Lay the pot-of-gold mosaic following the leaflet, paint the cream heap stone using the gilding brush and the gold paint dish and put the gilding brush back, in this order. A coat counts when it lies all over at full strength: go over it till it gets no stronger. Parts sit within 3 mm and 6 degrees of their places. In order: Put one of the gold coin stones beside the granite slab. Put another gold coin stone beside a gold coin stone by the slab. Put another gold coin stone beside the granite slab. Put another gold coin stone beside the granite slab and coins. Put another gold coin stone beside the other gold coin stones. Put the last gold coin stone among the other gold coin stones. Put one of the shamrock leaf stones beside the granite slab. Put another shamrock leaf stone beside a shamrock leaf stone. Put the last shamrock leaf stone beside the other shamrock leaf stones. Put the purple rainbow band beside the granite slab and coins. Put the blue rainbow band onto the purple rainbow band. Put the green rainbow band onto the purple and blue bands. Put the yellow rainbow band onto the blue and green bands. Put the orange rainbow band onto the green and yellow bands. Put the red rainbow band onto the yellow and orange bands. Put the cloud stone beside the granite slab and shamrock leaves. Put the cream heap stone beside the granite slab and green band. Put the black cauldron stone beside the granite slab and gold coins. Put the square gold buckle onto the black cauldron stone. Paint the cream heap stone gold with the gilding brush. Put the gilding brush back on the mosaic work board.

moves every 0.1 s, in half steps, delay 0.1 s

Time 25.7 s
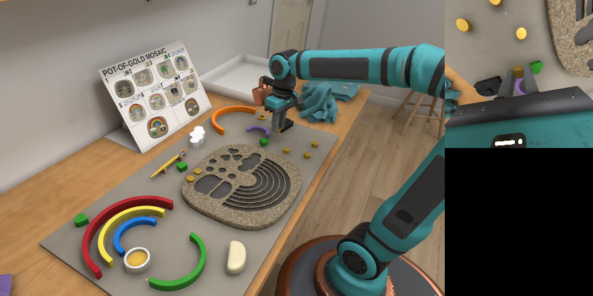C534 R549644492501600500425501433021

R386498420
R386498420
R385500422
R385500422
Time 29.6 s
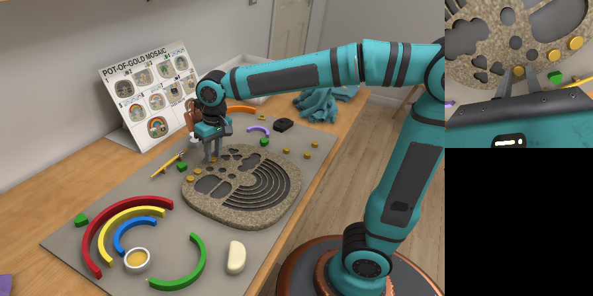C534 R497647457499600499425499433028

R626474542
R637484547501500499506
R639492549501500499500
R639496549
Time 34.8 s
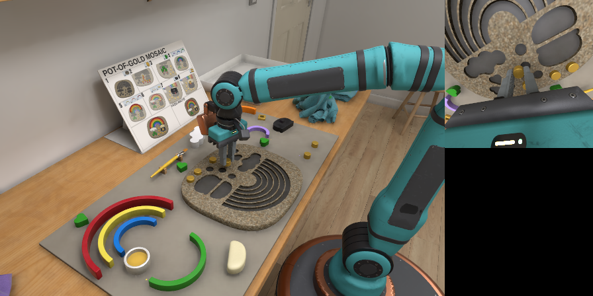C534 R506646447500600500425500433021

hold
hold
hold
hold
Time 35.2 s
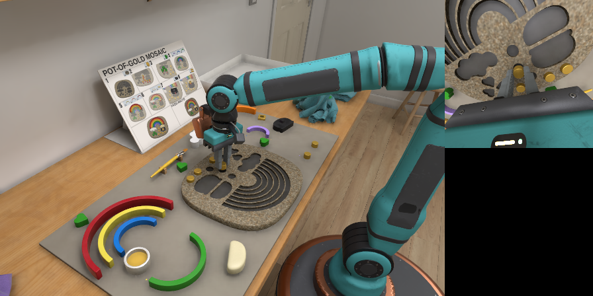C534 R504647445500600499425499433021

hold
R503502500
R501506501
R501512501
R500514500
R501516499
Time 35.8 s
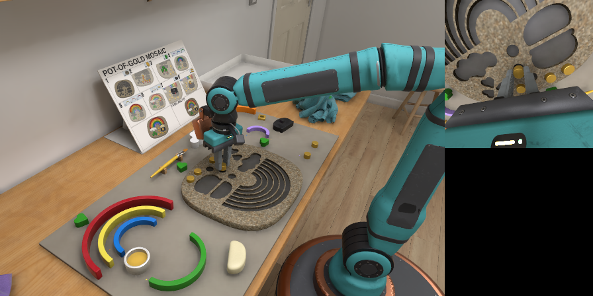C534 R504649445500600499425499433021

R501514499
R503510500
hold
hold
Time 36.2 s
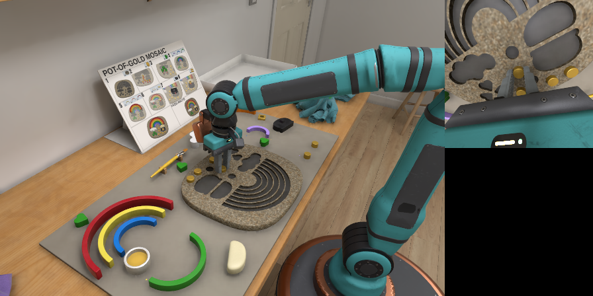C534 R504652445500600499425499433022

R503500500500500500510
R501500499500500500507
hold
hold
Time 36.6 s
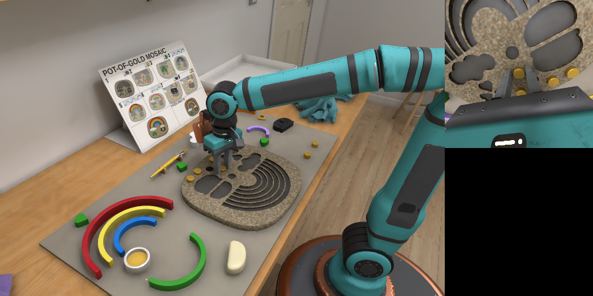C534 R504652445500600499425499433029

hold
hold
R503474500
R510454504
R546446517
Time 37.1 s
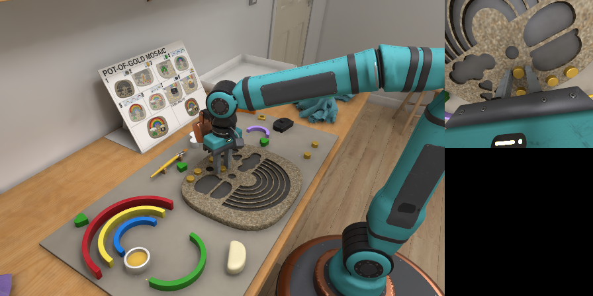C534 R504650445500600499425499433029

R590458532
R624474544
R636484549501500501506
R638492550
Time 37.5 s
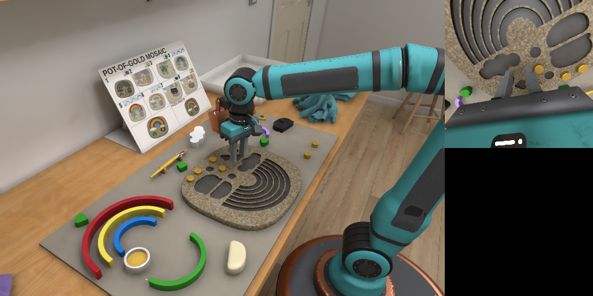C534 R518643451499600499425499433029

R635496550
R633498549
R632500548
R630498546
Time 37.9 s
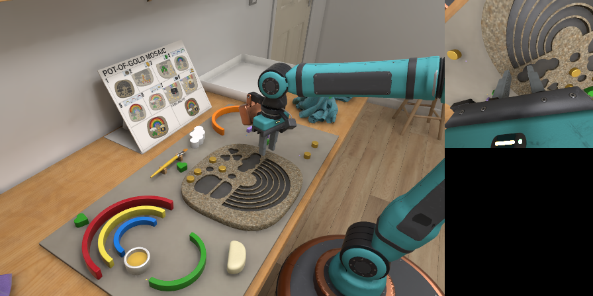C534 R541643459498600499425498433035

R630500546
R627504546
R622512544
R600520535
